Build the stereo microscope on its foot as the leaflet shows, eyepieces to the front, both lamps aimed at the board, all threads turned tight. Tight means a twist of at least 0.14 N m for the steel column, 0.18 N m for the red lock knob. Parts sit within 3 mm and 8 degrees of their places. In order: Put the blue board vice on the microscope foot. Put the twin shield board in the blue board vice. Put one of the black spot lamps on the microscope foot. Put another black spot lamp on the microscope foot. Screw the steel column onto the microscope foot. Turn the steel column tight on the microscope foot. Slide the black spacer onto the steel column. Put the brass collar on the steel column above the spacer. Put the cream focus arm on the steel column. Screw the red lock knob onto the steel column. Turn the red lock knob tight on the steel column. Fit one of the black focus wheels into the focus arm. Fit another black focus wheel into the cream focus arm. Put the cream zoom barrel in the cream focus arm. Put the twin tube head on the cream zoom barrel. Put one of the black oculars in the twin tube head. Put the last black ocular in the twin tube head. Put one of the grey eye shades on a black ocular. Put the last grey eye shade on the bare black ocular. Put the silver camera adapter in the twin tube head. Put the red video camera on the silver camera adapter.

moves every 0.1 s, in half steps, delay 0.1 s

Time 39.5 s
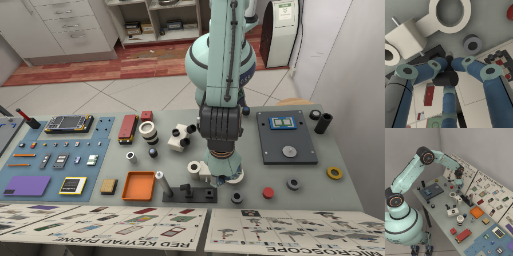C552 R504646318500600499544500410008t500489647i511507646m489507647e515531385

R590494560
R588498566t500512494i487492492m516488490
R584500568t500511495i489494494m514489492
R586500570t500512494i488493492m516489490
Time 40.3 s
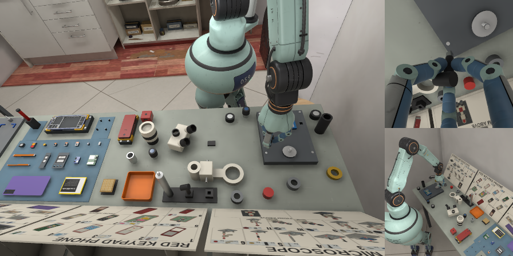C552 R543645346499600499543500410008t500489647i510506646m489507647e535515400

R584502570
R584504568
R586506570502498498500
R582508568
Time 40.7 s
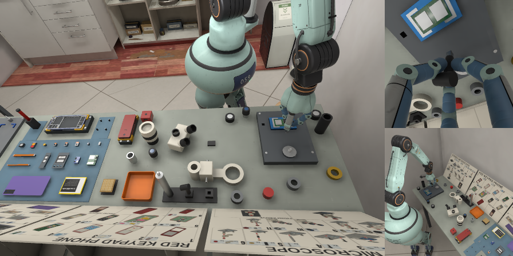C552 R562646361499600499544500410008t500489647i510506646m489507647e544512408

R576512564
R566518554
R540526532
R514530510
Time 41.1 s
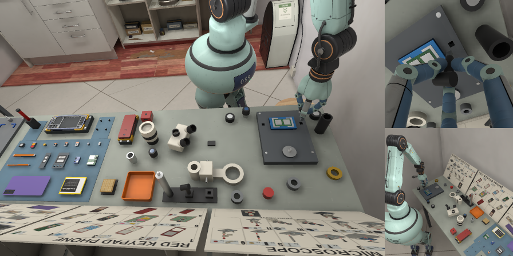C552 R578649374499600500544500410008t500489647i510506646m489507647e553512413

R502520502t499512494i488493493m515488490
R500508500t499510495i491495495m512490492
Rt499510495m513490492
Rt499510495
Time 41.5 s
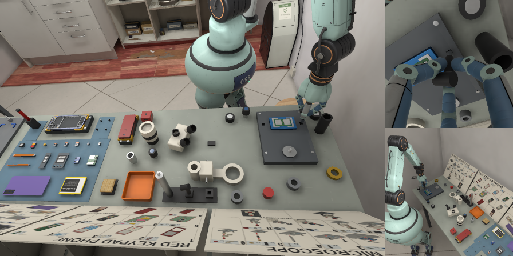C552 R578653375500600500544500410008t500488647i511506646m489507647e555514411

Rt499511495
R502504498500500506500
R502508498500500510500
R502506500
R502504500
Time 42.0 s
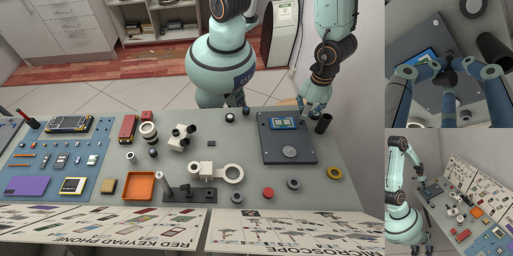C552 R578654375496600500544502410008t500488647i511506646m489507647e557515410

R500506498498500502500
R498508498
R500510500500500500500
R500508500
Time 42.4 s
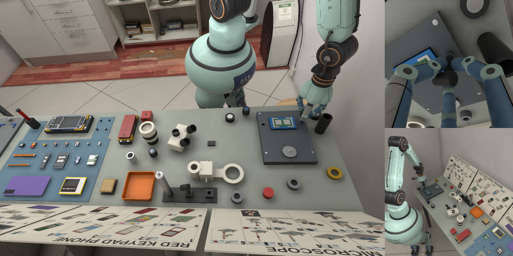C552 R579655374495600499544502410008t500488647i511506646m489507647e558516410

R500504500
hold
R500500500
hold
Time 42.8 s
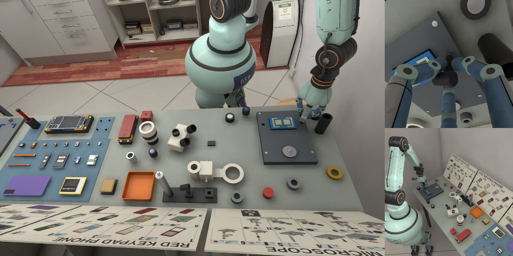C552 R579656375495600500544502410008t500488647i511506646m489507647e558517409

hold
R500504498502498500500t499511494i491495495m514489491
R500508498504498500500
R500512500504498500500
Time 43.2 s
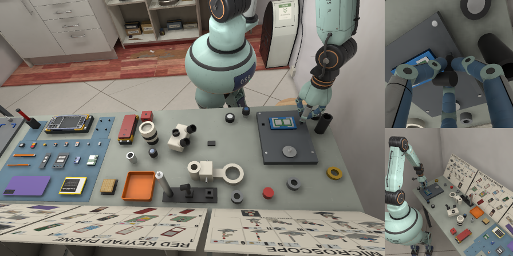C552 R579657374495600500545502411008t500488647i511506646m489507647e558517409

R500512502
R500510500
R500506500
hold
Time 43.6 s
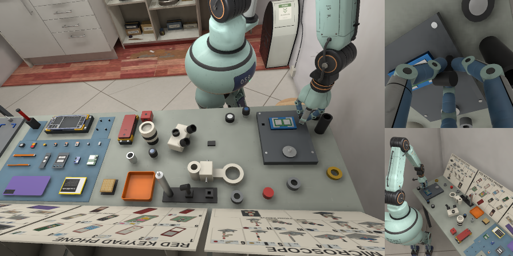C552 R579659374495600502545504411008t500488647i511506646m489507647e559519407

Rt499512494i490494494m515488490
Rt499513493i488493493m517487489
Rt499515493i486492492m518487488
Rt499511494i490494494m514490491
Rt500504498i496498498m505496497
Rt500499500i501501500m499500500
Rt500497500i503502500m497502500
Rt500495500i504503500m496502500
Rt500483499i515508500m486508499
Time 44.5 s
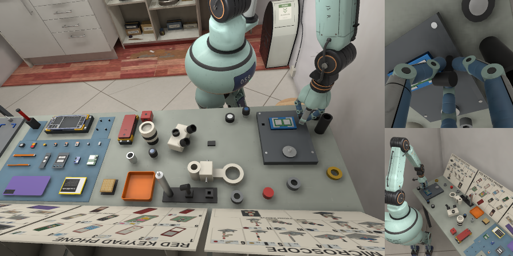C552 R579659374495600502545504411012t500486647i512507646m487508647e559519407

Rt500486499i511506500m488506499
Rt500492500m492504500
hold
hold
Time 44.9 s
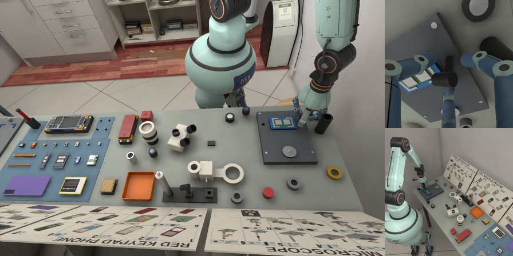C552 R579659374495600502545504411039t500472646i523514646m476514646e559519407

Ri500500501
hold
hold
R500472500
R500442500
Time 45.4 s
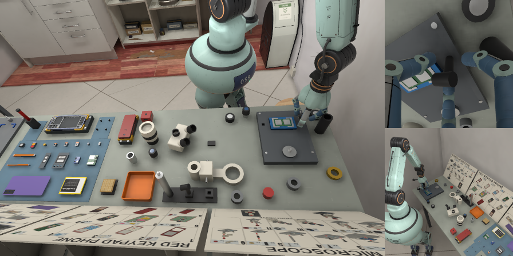C552 R579659374495600502545504411040t500472647i524514647m475514647e559519407

R494436498500502500500
R486448492500506500500
R460462472500516500500
R432476452500528500500
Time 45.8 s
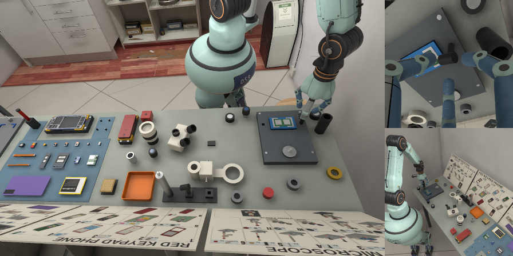C552 R577647374495600501544503410040t500472647i524514647m475514647e554512413

R414484442498538500500
R410490440498546500500
R406494440498554500500
R406496442496558502500
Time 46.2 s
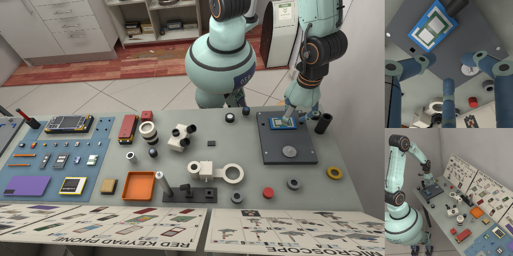C552 R560643362497600502517502402040t500472647i524514647m475514647e544510410

R404496442496562502500
R404498442496566500500
R404498442498568500500
R404498442498568502500
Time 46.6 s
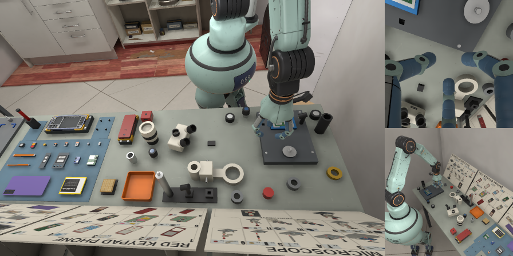C552 R539642349498600501470501404040t500472647i524514647m475514647e534512404

R404498444496568502500
R404496444496568500500
R404496444498566500500
R402498442498564500500
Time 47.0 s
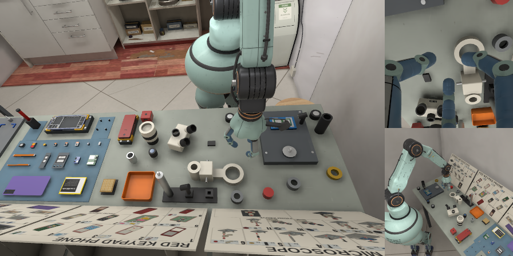C552 R518642337499600501427500432040t500472647i524514647m475514647e524517397

R404498442498562500500
R404496442498560500500
R404494444498554500500
R406494446498544500500
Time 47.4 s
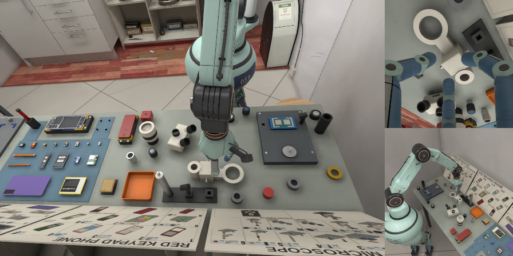C552 R496641325500600501403500474040t500472647i524514647m475514647e513524390

R412496448498536502500
R422502454498530502500
R452516472498518500500
R480526488
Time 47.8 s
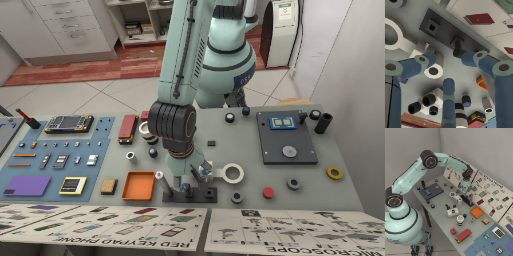C552 R477640314500600500400500503040t500472647i524514647m475514647e502534384

R496518496
R500506500500500502500
hold
hold
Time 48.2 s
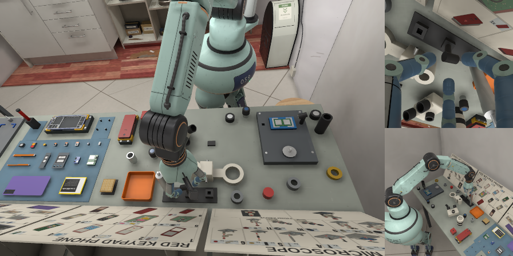C552 R474644312500600500400500506040t500472647i524514647m475514647e501537382

R500512506
R500526510
R500540506
R498548502
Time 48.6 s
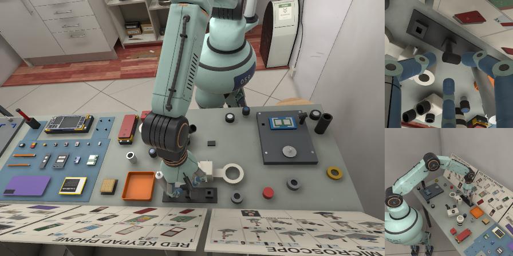C552 R474647313500600500400500506040t500472647i524514647m475514647e501538382

R500546500
R500538500
R500526500
R500518500
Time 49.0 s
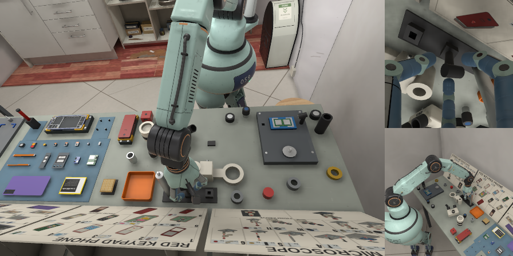C552 R474656314500600500400500506040t500472647i524514647m475514647e500543379

hold
hold
R500500500
hold
